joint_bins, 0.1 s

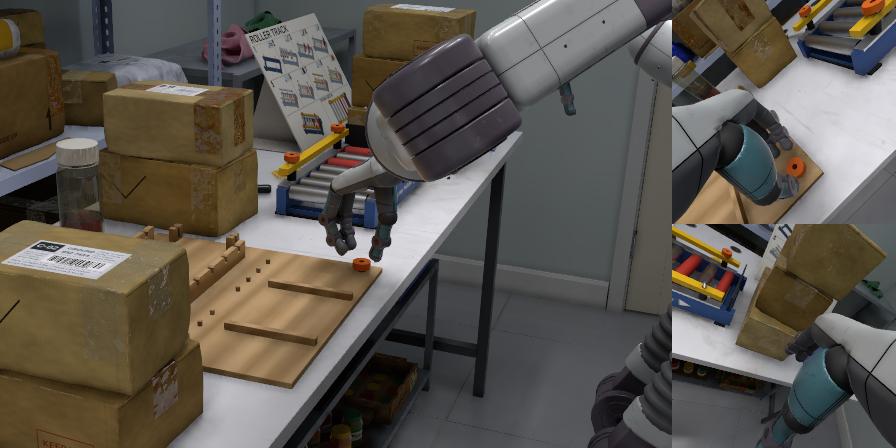R joints -19 22 52 138 44 -81 5, 304 -562 167, 0 0 -100, 94 -34 0, 119, tips 21 -14 152, 30 130 154, 6 130 155. L joints 77 54 -98 128 18 -62 74, 510 108 55, 0 1 -100, -94 33 0, 36, tips 21 -30 154, 34 -86 155, 9 -86 155. Torso joints 514. Base. Camera 146 1513 617, 26 -90 -34, -96 -29 3

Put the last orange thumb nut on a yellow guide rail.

128 128 128 128 128 128 128 255 128 128 128 128 128 128 128 128 128 126 127 128 126 126 129 128 76 128 128 128 128 128 128 128 128 128 128 128 128 128
